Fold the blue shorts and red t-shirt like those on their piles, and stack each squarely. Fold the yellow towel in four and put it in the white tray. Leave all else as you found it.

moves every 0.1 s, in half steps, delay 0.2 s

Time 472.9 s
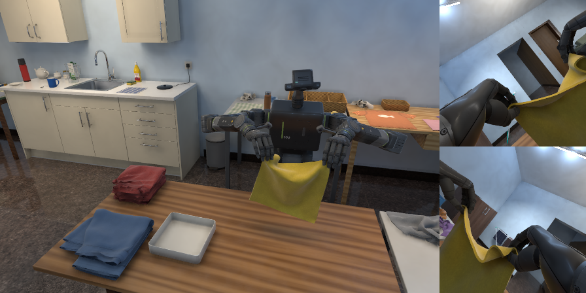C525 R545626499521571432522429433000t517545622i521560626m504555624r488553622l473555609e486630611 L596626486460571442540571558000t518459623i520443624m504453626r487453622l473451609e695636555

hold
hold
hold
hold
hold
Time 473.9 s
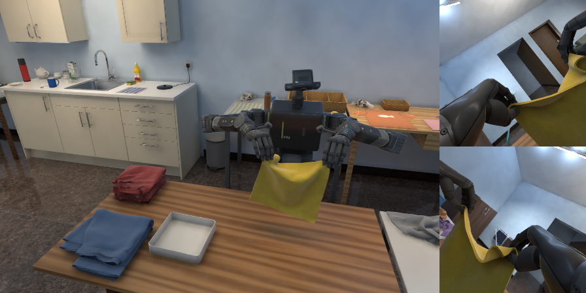C525 R545626499521571432522429433000t517545622i521560626m504555624r488553622l473555609e486630611 L596626486460571442540571558000t518459623i520443624m504453626r487453622l473451609e695636555

hold
R502502513502500501500 L504500514501500498500
R502506526504498501500 L509502526503500497500
R503510543506496502500 L512504542505502497500
R503514556508496502500 L513506550508502496500
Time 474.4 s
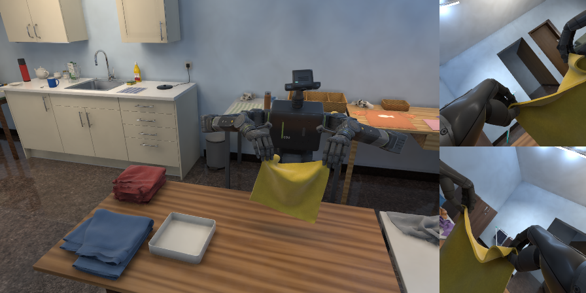C525 R545627501521571433522430432000t517545622i521560626m504555624r488553622l473555609e485630612 L597626488461572442541570559000t518459623i520443624m504453626r487453622l473451609e696635555

R506516561510494503500 L515508557508502494500
R506518561510494503500 L515508557508502494500
R505518558510494503500 L516510555508504494500
R505520556510496503500e483496534 L515512553508504494500
R505520552510496503500e486494531 L516512549508502494500
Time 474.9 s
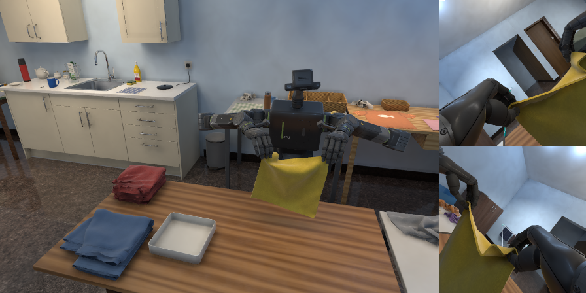C525 R546632515522576439527435428000t517545622i521560626m504555624r488553622l473555609e480631620 L600629501462576448545564562000t518459623i520443624m504453626r487453622l473451609e702635559

R506520546508496502500 L515514545508502496500
R506524542508498502500 L513516540506500495500
R507526538508500502500 L509520537506500494500e514496509
R506524533509500505500 L511520533506500494500e514496509
R506524533509500505500 L511522533508500496500e513496511
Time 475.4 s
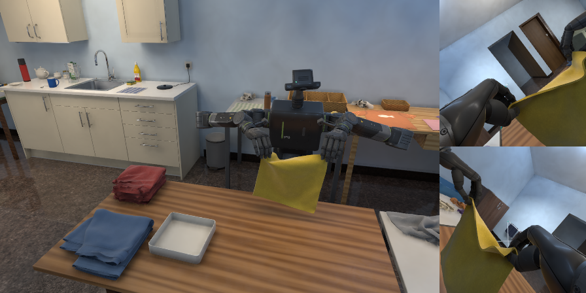C525 R548638527522581445529441425000t517545622i521560626m504555624r488553622l473555609e477631627 L604634512465581452548559565000t518459623i520443624m504453626r487453622l473451609e707635562

R507524530507500504500 L510522528508500496500e510502507
R507524525508500502500 L507522523506500495500e507504504
R503528511 L505526512506502495500e504510501
R499528502506500502500 L501526498506500495500e501510498
R497528489 L498528487e497508497
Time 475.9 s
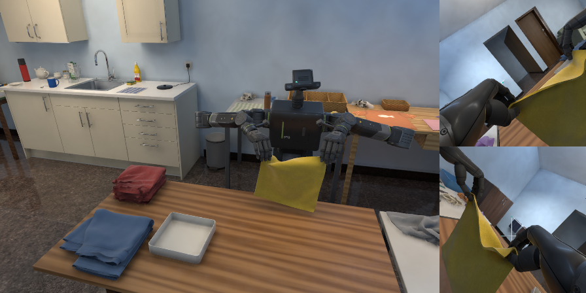C525 R549645533519585450531447421000t517545622i521560626m504555624r488553622l473555609e476632630 L606640518468584457550554568000t518459623i520443624m504453625r487453622l473451609e709635563

R495528482504500501500 L494528479503500497500
R493530477504500501500 L493530475
R494528473 L493528470503500499500
R495526471502500501500 L493528468503500499500
R493526470503500503500 L491528468503500499500
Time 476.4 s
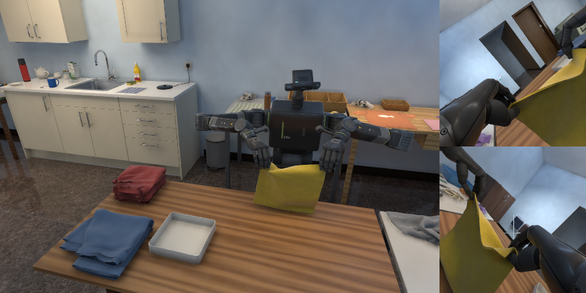C525 R547652528519586453531450420000t517545622i521560626m504555624r488553622l473555609e477635627 L604648513470586460551550570000t518459623i520443624m504453625r487453622l473451609e708638562

R493524468 L492526466503500499500
R491524468504500501500 L492524466
R491524468e511500478 L493526464501500498500
R492522466502500501500 L491526463501500496500
R492522466501500503500 L491524463503500497500
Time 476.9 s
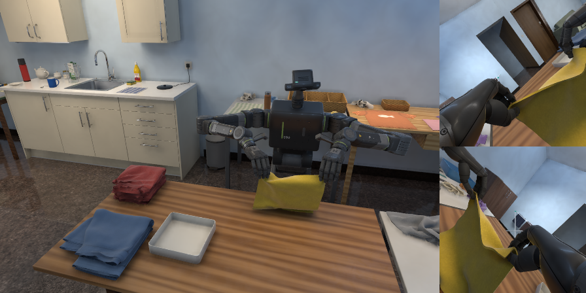C525 R545660520518588456532452418000t517545622i521560626m504555624r488553622l473555609e479636622 L602655504471588462552548571000t518459623i520443624m504453625r487453622l473451609e704641560

R492524466504500501500 L491524463
R490524465 L491524463503500499500
R492522466502500501500 L491524463
R492520466501500503500 L491524463503500499500
R492520466 L491524462e476502488
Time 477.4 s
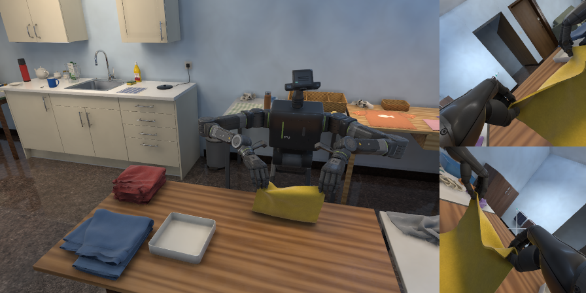C525 R543666511517589458533455417000t517545622i521560626m504555624r488553622l473555609e482637616 L600662494473589464553545572000t518459623i520443624m504453625r487453622l473451609e699643557

R490522465502500501500 L491522462503500499500
R491522463504500501500 L491520462
R491522463 L491524463501500498500
R493520464 L491524463501500498500
R492522466501500503500 L491522463503500499500
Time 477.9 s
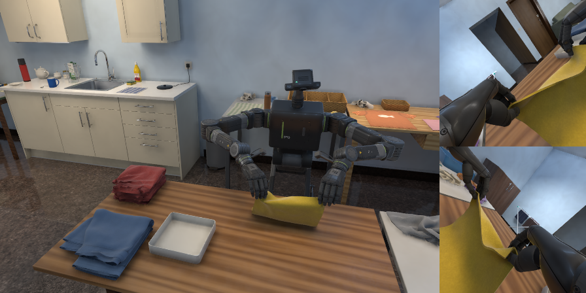C525 R541672501516590461533457416000t517545622i521560626m504555624r488553622l473555609e486639609 L597669484474590466554543572000t518459623i520443624m504453625r487453622l473451609e693645554

R490520465 L491520463503498499500
R492518466504502501500 L491520463
R492516466e526506471 L491518463501500498500
R492514466502500501500e526506472 L493516464
R491514468501500503500 L492514466503500499500
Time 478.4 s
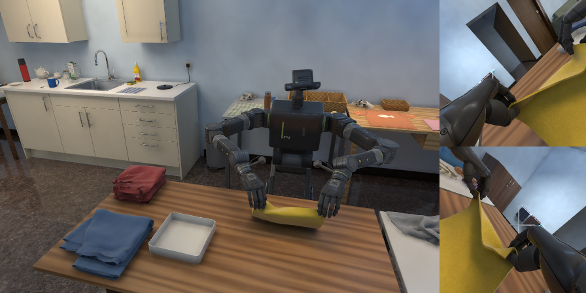C525 R538678492515592463533460415000t517545622i521560626m504555624r488553622l473555609e492641603 L595675474476591467554541574000t518459623i520443624m504453625r487453622l473451609e685646551

R493512468 L491514468
R493510468502500501500 L491510468501500498500
R491512470502500501500 L491510468501500498500
R493512470502500501500 L493512468
R493508475501500503500 L493510475
